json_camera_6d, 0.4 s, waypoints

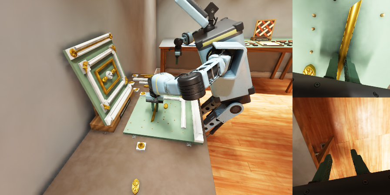R 330 -381 1528, 4 84 54, 18 -54 82, 44. L 60 82 959, 4 84 55, -98 -8 20, 15. Base. Camera 623, -5 -84 -54
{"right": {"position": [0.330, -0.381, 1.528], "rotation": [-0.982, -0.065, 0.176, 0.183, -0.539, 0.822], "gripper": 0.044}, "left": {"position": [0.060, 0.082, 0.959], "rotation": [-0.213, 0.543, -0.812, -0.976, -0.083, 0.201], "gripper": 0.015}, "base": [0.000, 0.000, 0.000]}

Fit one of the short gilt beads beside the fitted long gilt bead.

{"right": {"position": [0.329, -0.381, 1.527], "rotation": [-0.982, -0.065, 0.176, 0.183, -0.539, 0.822], "gripper": 0.044}, "left": {"position": [0.060, 0.082, 0.959], "rotation": [-0.213, 0.536, -0.817, -0.976, -0.076, 0.204], "gripper": 0.034}, "base": [0.001, -0.001, 0.000]}
